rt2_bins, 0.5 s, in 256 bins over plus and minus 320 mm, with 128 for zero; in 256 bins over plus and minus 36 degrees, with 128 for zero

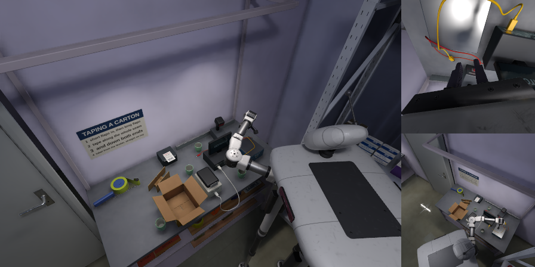R 747 191 172, 21 13 -97, -81 59 -9, 27. Base. Camera -391 537 1253, 74 -2 -68, -4 -100 -1

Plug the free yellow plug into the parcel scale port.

0 171 125 111 110 127 169 193 128 128 128
